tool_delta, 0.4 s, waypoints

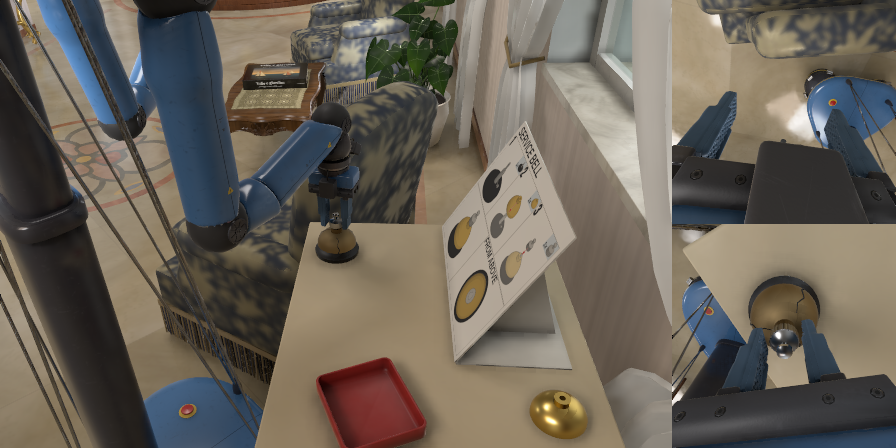R -25 658 1038, 0 100 0, 94 0 -33, 37. L -458 604 1504, 0 100 0, 67 0 -74, 94. Base. Camera 738, -2 54 84, 100 4 0

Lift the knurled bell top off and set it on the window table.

R500500500500500500463 B500500501
